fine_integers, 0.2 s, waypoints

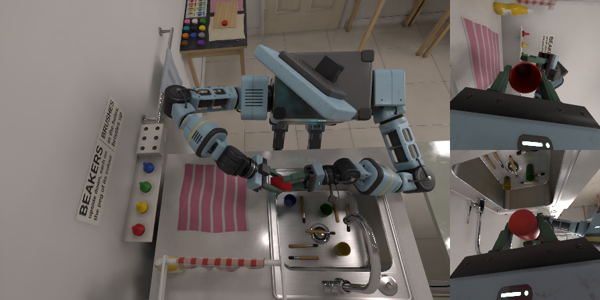R 446 -151 1114, 12 76 -64, -99 2 -16, 50. L 446 -123 1116, 25 -97 -4, -17 -9 98, 55. Base. Camera 743 -216 1975, -44 -14 -89, -9 99 -11
44568,-15137,111399,-17051,16142,6187,4956,44589,-12282,111612,16221,582,3397,5513,0,0,0

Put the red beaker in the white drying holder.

44618,-15115,111398,-17034,16109,6151,4690,44520,-12307,111620,16222,564,3379,8013,-26,-4,1
